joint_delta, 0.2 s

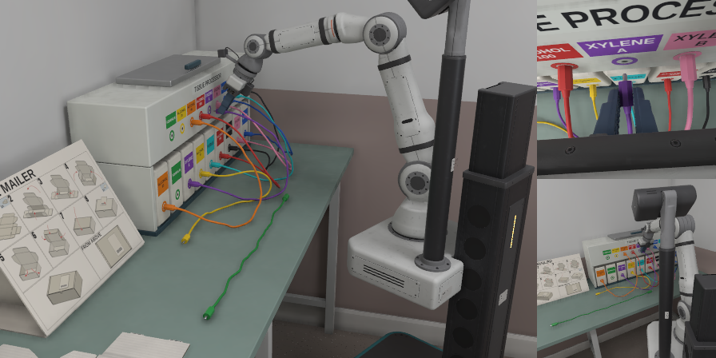R joints -19 14 91 8 45 -14, 631 218 243, 44 25 -86, 48 -87 -1, 14. Torso joints 345. Base. Camera -762 1444 713, 65 -67 -35, -71 -70 0

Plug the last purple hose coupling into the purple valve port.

R500500501500498499486
